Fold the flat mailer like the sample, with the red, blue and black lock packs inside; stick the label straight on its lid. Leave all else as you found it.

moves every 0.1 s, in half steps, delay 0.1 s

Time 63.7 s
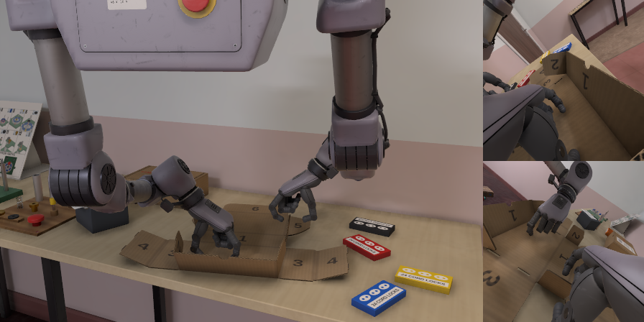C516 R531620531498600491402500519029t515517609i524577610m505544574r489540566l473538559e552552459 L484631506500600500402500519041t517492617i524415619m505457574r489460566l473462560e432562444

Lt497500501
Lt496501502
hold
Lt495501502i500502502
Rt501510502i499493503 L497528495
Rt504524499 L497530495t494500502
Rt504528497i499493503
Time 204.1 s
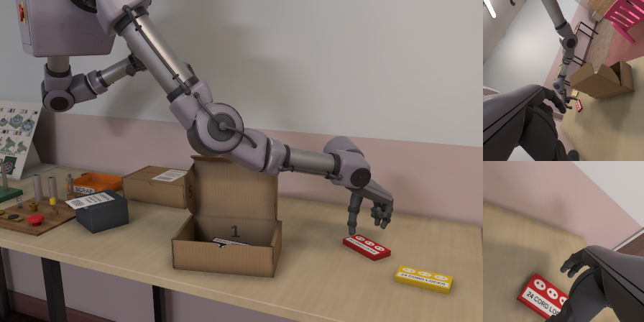C516 R575618519499600500586501550077t515501625i525592626m505593626r489540566l473538559e487547471 L460550591548588506448523582041t515492618i524416620m505456574r489460566l473462559e357548617

hold
hold
R499526498
R500552496
R499558498
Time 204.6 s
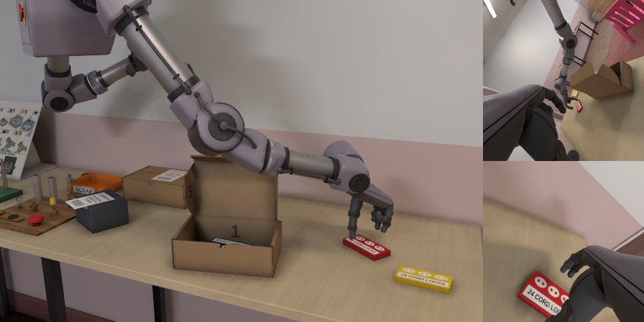C516 R575624518499600500586501550077t515501625i525592626m505593626r489540566l473538559e488547473 L460550591548588506448523582041t515492618i524416620m505456574r489460566l473462559e357548617

R499544498
R499524498
R500508500
hold
hold
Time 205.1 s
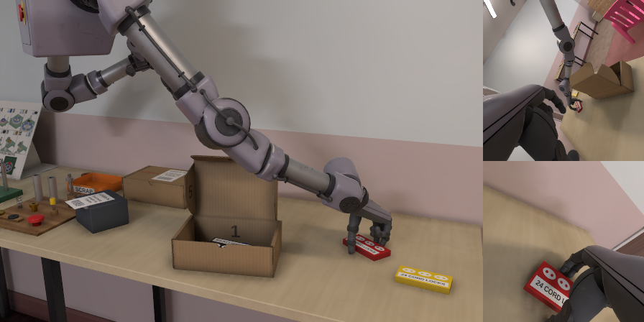C516 R575630518500600500586500550077t515501625i525592626m505593626r489540566l473538559e490545476 L460550591548588506448523582041t515492618i524416620m505456574r489460566l473462559e357548617

Rt500501500m500499500
Rt500504500i500497500m500495500
hold
Rt500504500i500497500m500495500
Rt500504500i500496500m500495500
Rt500504500m500495500
Rt500504500i500496500m500495500
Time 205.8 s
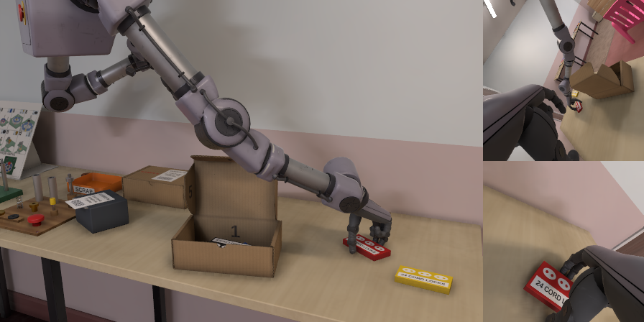C516 R575630518500600500586500550067t515506625i524588626m505586626r489540566l473538559e490545476 L460550591548588506448523582041t515492618i524416620m505456574r489460566l473462559e357548617

Rt500504500i500496500m500495500
Rt500504500i500496500m500495500
Rt500504500i500496500m500494500
Rt500504500i500496500m500494500
Rt500499500i500496500m500500499
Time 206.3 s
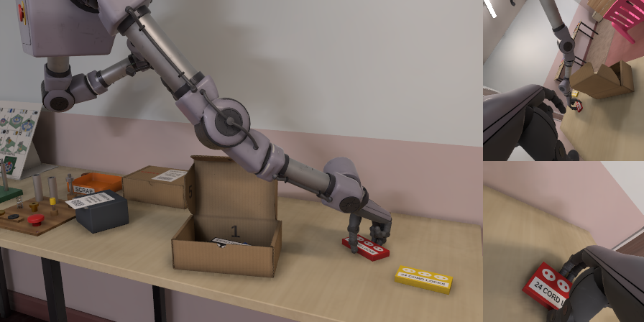C516 R575630518500600500586500550055t515511625i524582626m505579626r489540566l473538559e490545476 L460550591548588506448523582041t515492618i524416620m505456574r489460566l473462559e357548617

Ri500495500
Ri500495500
Rt500502500i500499500m500499500
Rt501509500i500498500m500496500r500500499l500500499
Rt501515499i500495499m500494499r500500497l500500497
Rt501517498i499492498m500493498
